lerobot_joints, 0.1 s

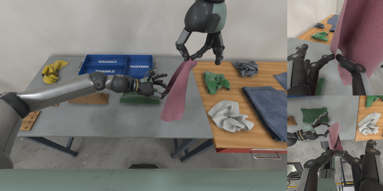R joints 150 27 -120 109 -76 50 -106, 448 -148 426, -1 -1 -100, 0 -100 1, 0, tips 0 -11 143, 23 88 141, 0 5 144, -23 78 145. L joints 59 39 -79 112 -24 0 154, 495 -112 199, 15 -92 -36, -99 -16 1, 0, tips 0 10 144, 23 -77 146, 0 -7 145, -23 -78 145. Torso joints 808. Base. Head 0 54. Camera 128 0 665, 58 0 -81, 0 -100 0
{"right_j1.pos": 150.2, "right_j2.pos": 26.9, "right_j3.pos": -119.9, "right_j4.pos": 109.5, "right_j5.pos": -76.0, "right_j6.pos": 49.5, "right_j7.pos": -106.0, "right_grip.pos": 0, "right_thumb_x.pos": 0.0, "right_thumb_y.pos": -11.3, "right_thumb_z.pos": 143.5, "right_index_x.pos": 23.0, "right_index_y.pos": 87.6, "right_index_z.pos": 141.0, "right_middle_x.pos": 0.0, "right_middle_y.pos": 5.0, "right_middle_z.pos": 143.7, "right_ring_x.pos": -23.0, "right_ring_y.pos": 78.0, "right_ring_z.pos": 145.2, "left_j1.pos": 59.4, "left_j2.pos": 38.8, "left_j3.pos": -78.6, "left_j4.pos": 111.7, "left_j5.pos": -24.2, "left_j6.pos": -0.3, "left_j7.pos": 153.5, "left_grip.pos": 0, "left_thumb_x.pos": 0.0, "left_thumb_y.pos": 10.5, "left_thumb_z.pos": 143.6, "left_index_x.pos": 23.0, "left_index_y.pos": -77.4, "left_index_z.pos": 145.5, "left_middle_x.pos": 0.0, "left_middle_y.pos": -6.6, "left_middle_z.pos": 145.0, "left_ring_x.pos": -23.0, "left_ring_y.pos": -77.7, "left_ring_z.pos": 144.8, "t1.pos": 808.5, "forward.pos": 0.0, "left.pos": 0.0, "turn_left.pos": 0.0, "pan.pos": 0.0, "tilt.pos": 54.4}

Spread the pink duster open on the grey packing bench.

{"right_j1.pos": 149.8, "right_j2.pos": 27.2, "right_j3.pos": -119.7, "right_j4.pos": 110.1, "right_j5.pos": -75.7, "right_j6.pos": 49.0, "right_j7.pos": -105.4, "right_grip.pos": 0, "right_thumb_x.pos": 0.0, "right_thumb_y.pos": 0.2, "right_thumb_z.pos": 138.3, "right_index_x.pos": 23.0, "right_index_y.pos": 89.2, "right_index_z.pos": 140.3, "right_middle_x.pos": 0.0, "right_middle_y.pos": -10.6, "right_middle_z.pos": 135.7, "right_ring_x.pos": -23.0, "right_ring_y.pos": 78.2, "right_ring_z.pos": 145.2, "left_j1.pos": 63.2, "left_j2.pos": 40.7, "left_j3.pos": -78.2, "left_j4.pos": 113.2, "left_j5.pos": -30.3, "left_j6.pos": 1.0, "left_j7.pos": 156.3, "left_grip.pos": 0, "left_thumb_x.pos": 0.0, "left_thumb_y.pos": -1.2, "left_thumb_z.pos": 138.4, "left_index_x.pos": 23.0, "left_index_y.pos": -77.8, "left_index_z.pos": 145.0, "left_middle_x.pos": 0.0, "left_middle_y.pos": 11.7, "left_middle_z.pos": 135.6, "left_ring_x.pos": -23.0, "left_ring_y.pos": -78.1, "left_ring_z.pos": 144.9, "t1.pos": 808.5, "forward.pos": -0.1, "left.pos": 0.1, "turn_left.pos": 0.0, "pan.pos": -0.2, "tilt.pos": 54.4}
